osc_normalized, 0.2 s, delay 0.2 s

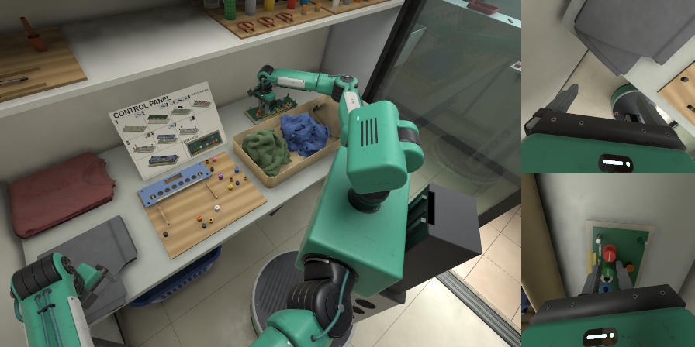R 569 -631 893, -1 0 -100, 95 -30 -1, 30. L 584 442 1021, 1 0 -100, 0 -100 0, 110. Base. Camera 180 417 1752, 20 -59 -78, -91 -40 6

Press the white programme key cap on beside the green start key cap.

[0.007, 0.017, 0.184, 0.003, -0.005, 0.028, 0.46, 0.000, 0.000, 0.000, 0.000, 0.000, 0.000, -1.00, 0.000, 0.000, 0.000]
